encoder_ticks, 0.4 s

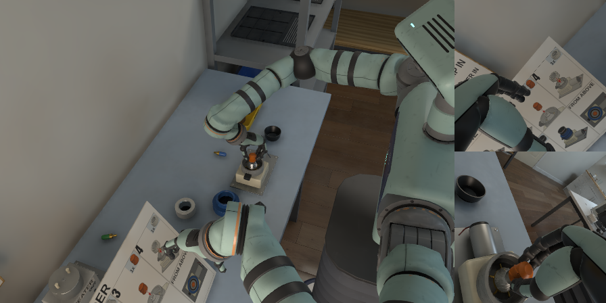R joints 79 33 -83 76 154 -139 -100, 432 -144 99, 0 0 -100, -83 -55 0, 17, tips 13 21 105, 20 52 106, 5 50 106. L joints -6 110 21 132 102 -71 74, 382 326 309, 0 0 -100, -100 0 0, 81, tips 13 10 103, 18 -89 104, 3 -90 105. Torso joints 314. Base. Camera 168 637 990, 28 -63 -73, -93 -37 -4
2945,2420,1108,2911,3797,465,905,17,13,21,105,20,52,106,5,50,106,1977,3302,2293,3554,3214,1244,2888,81,13,10,103,18,-89,104,3,-90,105,314,0,0,2048

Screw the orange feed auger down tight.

2905,2492,1149,2887,3814,687,1086,0,14,38,100,19,42,103,4,43,102,1978,3299,2294,3555,3214,1240,2890,81,13,10,103,18,-89,104,3,-90,105,314,0,0,2048
